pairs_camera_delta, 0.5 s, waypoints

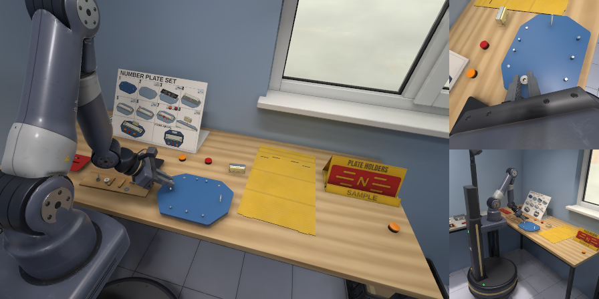R -186 107 784, 62 44 65, 35 59 -73, 16. Base. Camera 1426, 5 -80 -60

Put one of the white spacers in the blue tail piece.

position x=-1 y=+9 z=+7 grip=-16 | base forward=+0 left=+0 turn_left=+0.0
